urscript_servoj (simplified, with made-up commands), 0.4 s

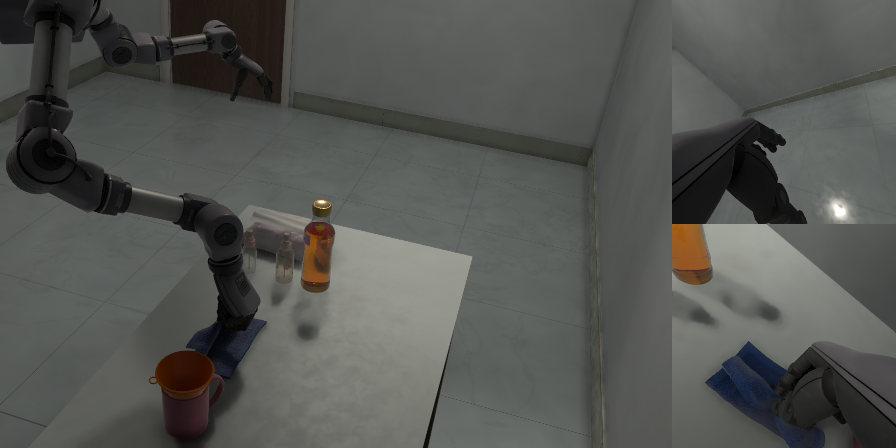R joints -26 42 94 33 -60 47, 257 -515 61, -34 29 -90, 68 -58 -44, 2, tips 16 39 124, 21 56 126, 5 55 125, -12 43 56, -28 40 51. L joints 21 19 72 22 -58 -7, 594 424 162, 0 0 -100, -100 0 0, 96, tips 15 12 123, 26 -105 124, 5 -106 125, -16 -106 122, -40 -102 103. Torso joints 552. Base. Camera -48 -1606 953, 38 78 -50, 92 -39 9
right: servoj([-0.4472, 0.7412, 1.6430, 0.5744, -1.0444, 0.8251])
right: rq_move(251)
right: set_thumb([0.016, 0.039, 0.124])
right: set_index([0.021, 0.056, 0.126])
right: set_middle([0.005, 0.055, 0.125])
right: set_ring([-0.012, 0.043, 0.056])
right: set_little([-0.028, 0.040, 0.051])
left: servoj([0.3750, 0.3374, 1.2644, 0.3842, -1.0125, -0.1178])
left: rq_move(0)
left: set_thumb([0.015, 0.012, 0.123])
left: set_index([0.026, -0.105, 0.124])
left: set_middle([0.005, -0.106, 0.125])
left: set_ring([-0.016, -0.106, 0.122])
left: set_little([-0.040, -0.102, 0.103])
set_torso([0.552])
set_base([0.000, 0.000, 0.0000])

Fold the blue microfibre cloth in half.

right: servoj([-0.3052, 0.6736, 1.4736, 0.6107, -1.0910, 0.6780])
right: rq_move(255)
right: set_thumb([0.016, 0.045, 0.122])
right: set_index([0.020, 0.050, 0.124])
right: set_middle([0.005, 0.052, 0.124])
right: set_little([-0.027, 0.040, 0.051])
left: servoj([0.3753, 0.3375, 1.2636, 0.3857, -1.0125, -0.1182])
